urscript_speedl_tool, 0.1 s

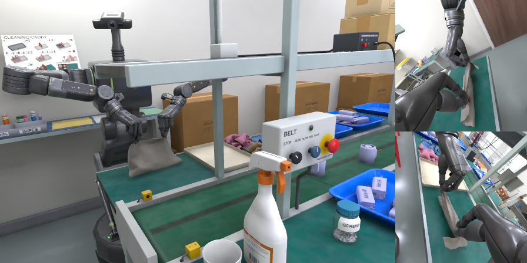R -283 335 1109, 3 100 -1, 96 -3 -26, 0, tips 15 40 126, 24 49 125, 9 51 127, -10 43 56, -22 42 51. L -167 335 1184, -11 98 -16, 54 19 82, 0, tips 15 -39 125, 24 -47 125, 8 -49 127, -11 -43 56, -22 -42 51. Base. Camera 461, -1 27 96, 100 5 0

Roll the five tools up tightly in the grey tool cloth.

speedl(in_tool([0.021, -0.025, 0.049, 0.02, -0.01, -0.03]), a=5) # right
rq_move(255) # right
set_thumb([0.000, 0.000, 0.000]) # right
set_index([0.000, 0.000, 0.000]) # right
set_middle([0.000, 0.000, 0.000]) # right
set_ring([0.000, 0.000, 0.000]) # right
set_little([0.000, 0.000, 0.000]) # right
speedl(in_tool([0.032, 0.025, 0.046, 0.10, -0.01, 0.10]), a=5) # left
rq_move(255) # left
set_thumb([0.000, 0.000, 0.000]) # left
set_index([0.000, 0.000, 0.000]) # left
set_middle([0.000, 0.000, 0.000]) # left
set_ring([0.000, 0.000, 0.000]) # left
set_little([0.000, 0.000, 0.000]) # left
set_base([0.000, 0.000, 0.00])
